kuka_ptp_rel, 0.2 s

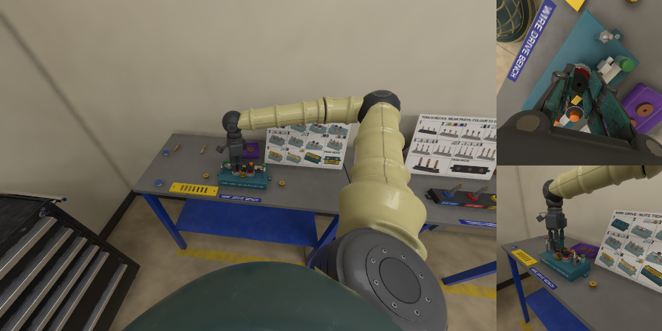R joints 99 66 71 116 -91 -79 161, 645 -346 105, 0 0 -100, 93 -36 0, 25. Torso joints 704. Base. Head -35 45. Camera 117 -48 705, 58 -40 -71, -57 -82 0

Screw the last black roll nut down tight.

PTP_REL {A1 0.27, A2 -0.08, A3 -0.28, A4 0.06, A5 -0.10, A6 -0.04, A7 3.76}
GRIP(17.8)
